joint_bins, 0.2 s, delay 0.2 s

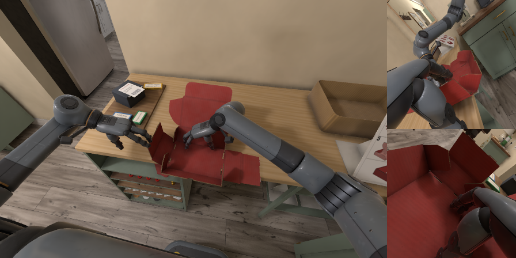R joints 47 25 -55 88 75 -64 -38, 520 73 823, -1 0 -100, -8 100 0, 94, tips 17 -8 123, 29 102 125, 6 102 125, -13 41 67. L joints -9 60 2 95 -64 80 92, 414 297 917, 5 -33 -94, -14 93 -34, 96, tips 17 13 122, 29 -106 123, 6 -107 125, -13 -40 67. Torso joints 659. Base. Head 12 50. Camera 126 17 1409, 63 13 -77, 21 -98 0

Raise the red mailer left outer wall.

137 120 131 106 139 124 111 249 128 128 128 128 128 128 128 128 128 128 128 128 100 114 148 147 135 125 127 206 128 124 127 128 133 128 128 132 128 128 128 128 127 128 128 128 128 128
